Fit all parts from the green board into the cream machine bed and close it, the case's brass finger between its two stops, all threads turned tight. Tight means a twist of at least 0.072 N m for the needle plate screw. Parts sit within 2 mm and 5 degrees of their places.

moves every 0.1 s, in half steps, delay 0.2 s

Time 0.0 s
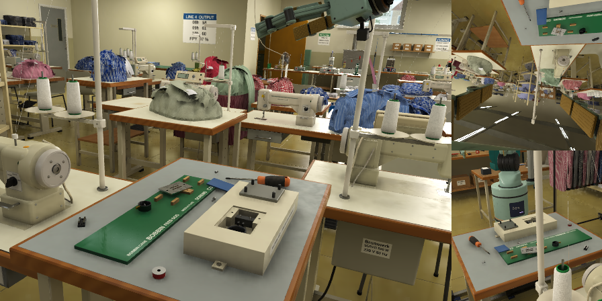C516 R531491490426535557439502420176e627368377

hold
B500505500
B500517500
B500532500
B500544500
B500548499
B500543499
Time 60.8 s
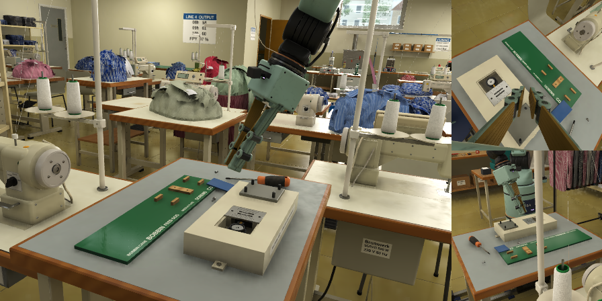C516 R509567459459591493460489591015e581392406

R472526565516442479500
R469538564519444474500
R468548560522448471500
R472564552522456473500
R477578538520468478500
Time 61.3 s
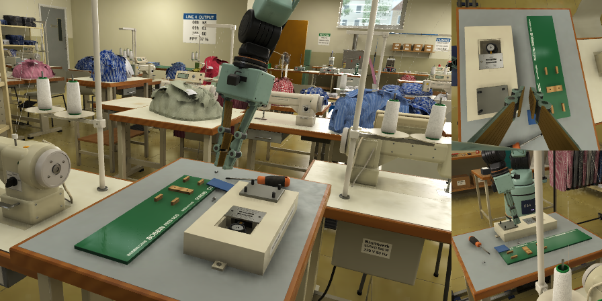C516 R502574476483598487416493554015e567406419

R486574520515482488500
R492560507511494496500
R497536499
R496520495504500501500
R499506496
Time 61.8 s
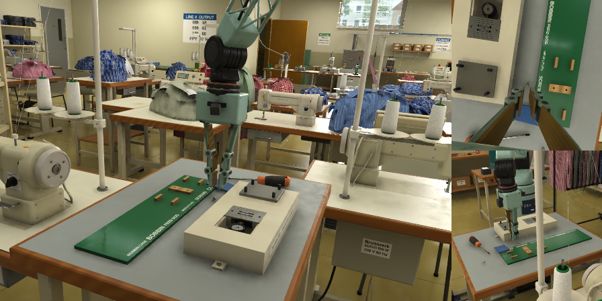C516 R498591484499600495406501535015e551420426

hold
R500500500
hold
hold
R500504500
R500510500
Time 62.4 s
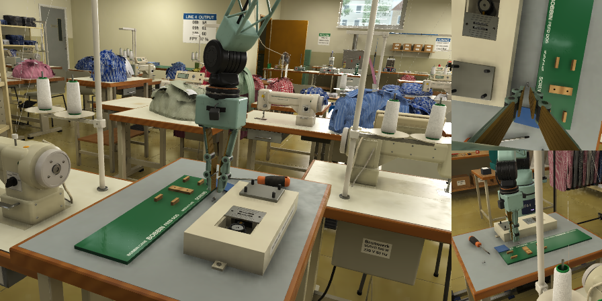C516 R498592483499600497406500535015e550421425

R500518500500498500500
R500522500
R500522500500498500500
R500518500
R500512500
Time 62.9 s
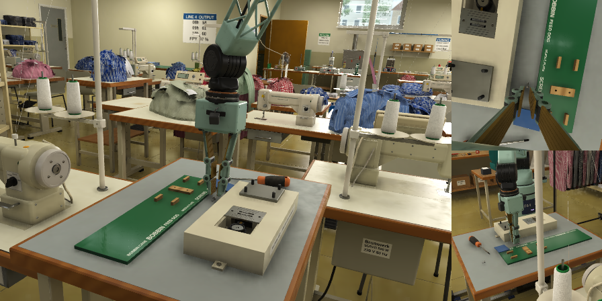C516 R498596483499600496406500534015e549423427

hold
R500502500
hold
hold
R500500500500500500493
R500500500500500500485
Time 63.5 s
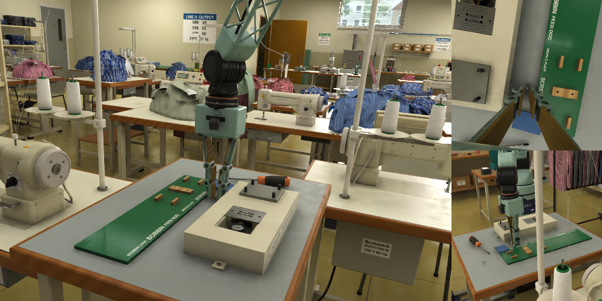C516 R498599483499600496406500534015e548424428

hold
hold
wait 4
R500488500
R499472498
R500448489497502491500
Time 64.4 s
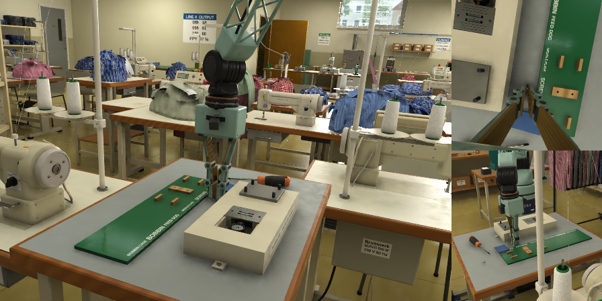C516 R498599483499600496406500534008e548424428

R503434478493506479500
R503436461492512460500
R504448446495516444500
R503460435507516434500
R505466435518514432500
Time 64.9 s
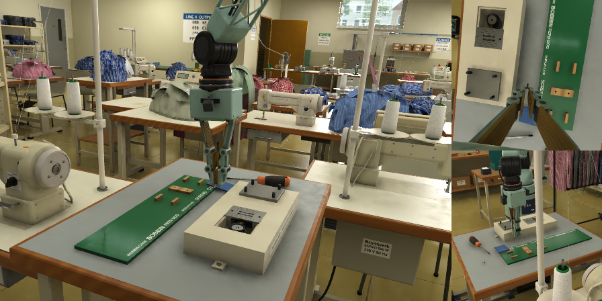C516 R499585479510599493408512538008e547420422

R505472435530512434500
R507478434540510439500
R507482434549504447500
R508486433556500453500
R509490435561496462500
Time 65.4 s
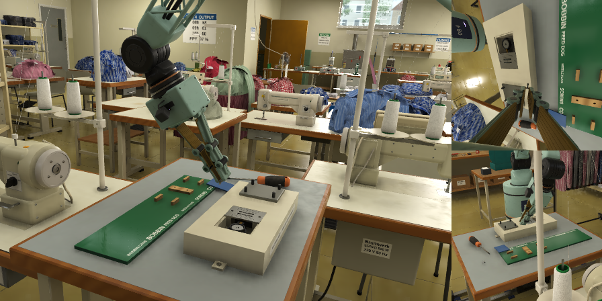C516 R500577462558581505431546556008e523429407

R510494437563492469500
R510498439566486477500
R512506443564484484500
R512514449558484490500
R510524456549484495500
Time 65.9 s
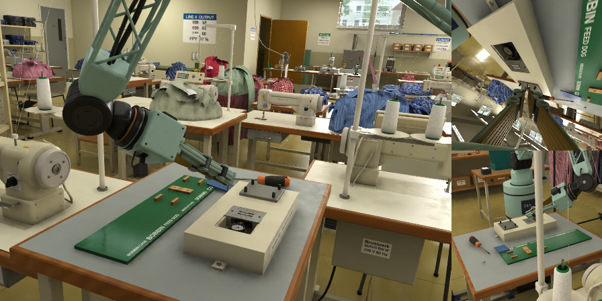C516 R503574445576548544440527575008e503438382

R506532470534488499500
R503536484517494500500
R502528495
R500514500
R500504500
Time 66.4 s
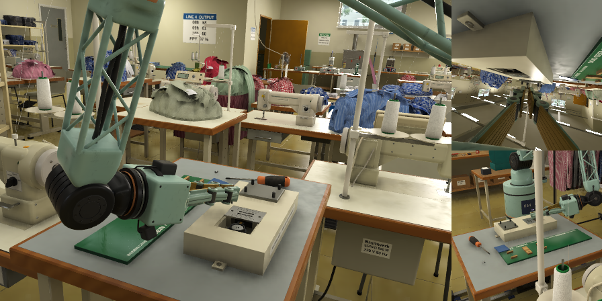C516 R505581436570523568430500572008e490452368

hold
hold
R502504499
R503508501499500503500
R503510501
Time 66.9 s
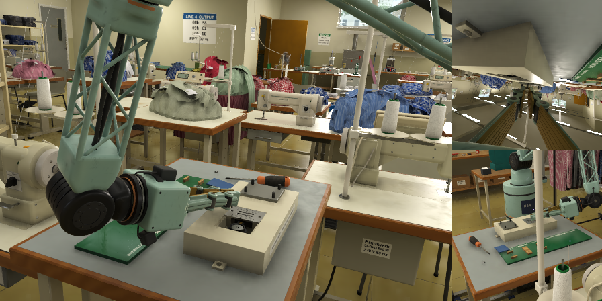C516 R505582436570524567431500572008e489453368

R500510500
hold
R500504500
hold
hold
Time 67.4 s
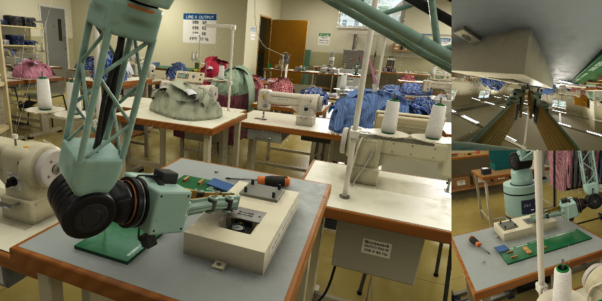C516 R505585436570525567431500572008e489454369

hold
R500502500
R500504500
R500506500
R500506500
hold
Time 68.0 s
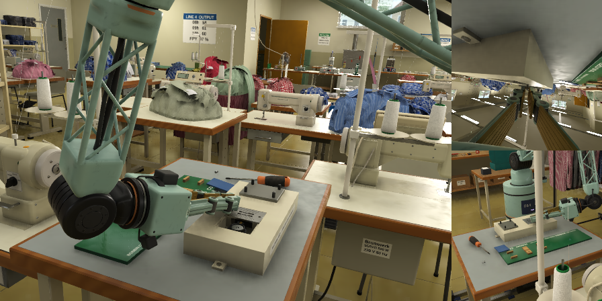C516 R506585436570525567431500572008e489454369

R500502500
hold
hold
R500498500500500500510
R500498500500500500507
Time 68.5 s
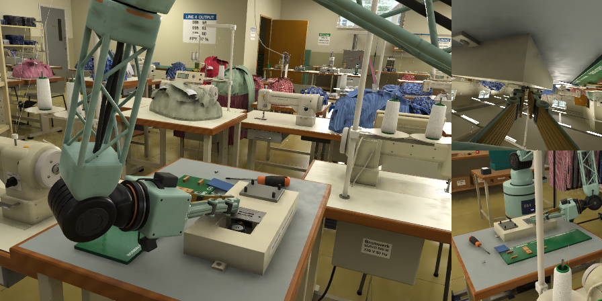C516 R506586436570525567431500572008e488455369

hold
hold
R500500500
R500488500
R499470503501500502500
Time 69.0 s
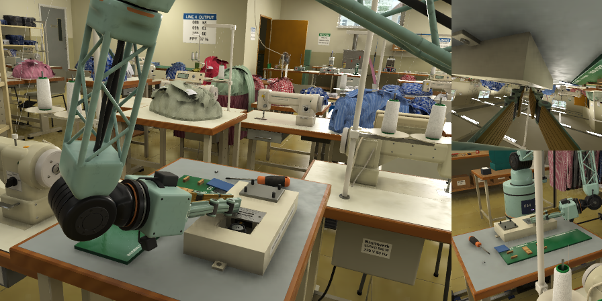C516 R506586436570525567431500572015e488455369

R497450516501508510500
R494440536505520520500
R490454563509534533500
R486476581513544542500
R487492589516548545500
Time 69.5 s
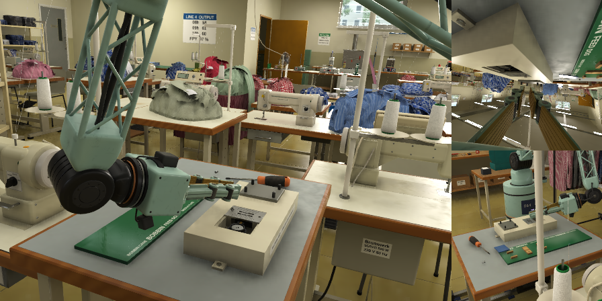C516 R505577439572529563436494576015e494446372

R488498591518550545500
R488504591520550546500
R488508591520550546500
R491510590522552543500
R491512590522552543500
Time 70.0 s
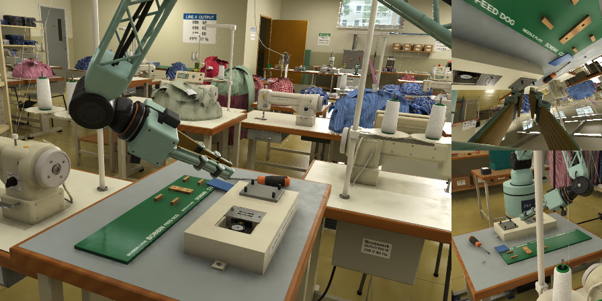C516 R501574462578553534484464592015e506442396

R492516592523554543500
R491514590523556543500
R491518590523558541500
R493518589523558541500
R494520587525558540500
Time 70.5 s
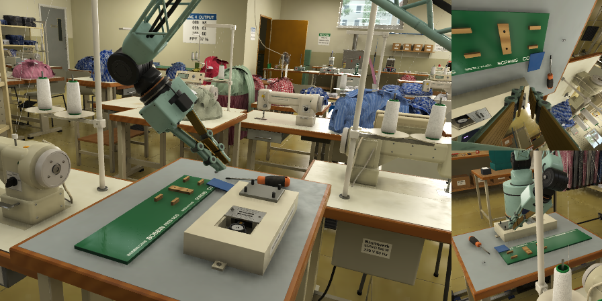C516 R498576485565575510544452576015e519444418

R494522587525560540500
R494524585522562539500
R494524585522562539500
R495526582522562539500
R494526580520562538500
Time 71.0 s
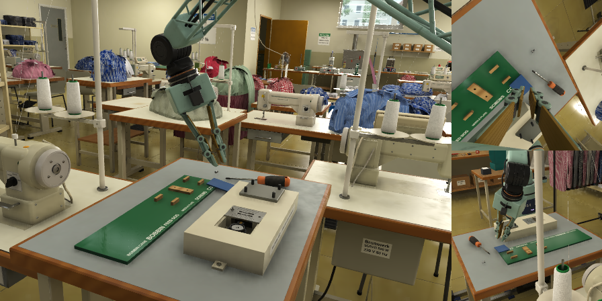C516 R496581508539592497589463527015e534446435

R495530576519558536500
R495530565516550533500
R498526547513538525500
R497524535510526518500
R497520516507514513500
